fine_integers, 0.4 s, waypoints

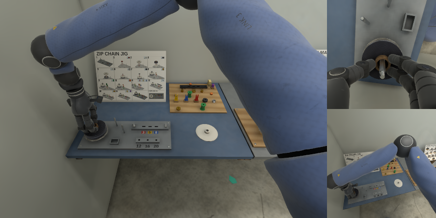R 619 279 79, 1 -1 -100, -100 1 -1, 25, tips 0 -24 176, 15 23 178, -15 23 178. Base. Head -5 43. Camera 139 -8 596, 73 -7 -68, -9 -100 0
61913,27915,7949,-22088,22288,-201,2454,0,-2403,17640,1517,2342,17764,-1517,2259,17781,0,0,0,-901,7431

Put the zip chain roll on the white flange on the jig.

61935,27886,8283,-22085,22289,-199,3008,0,-2738,17671,1517,2669,17798,-1517,2580,17795,-10,8,0,-897,7457
